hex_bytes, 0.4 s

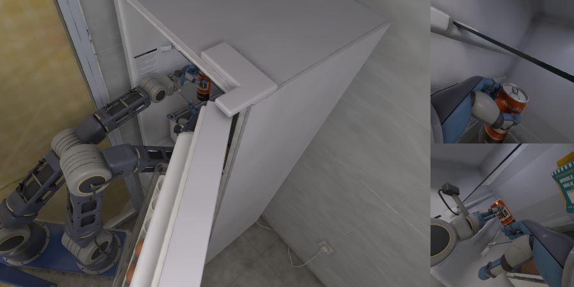R -51 795 679, -64 11 76, 76 0 65, 81, tips 12 -7 104, 18 86 105, 3 87 105, -10 87 103. L 28 752 826, 96 27 11, 12 0 -99, 51, tips 15 -8 104, 17 -72 105, 3 -71 105, -11 -70 102. Camera 1230, 8 82 56, 99 -10 0

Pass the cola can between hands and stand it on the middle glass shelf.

8008007FE8008008000008008008008008008008008008008008008008078047F78008008004887FB9948498077008197FE76081480179F7FD
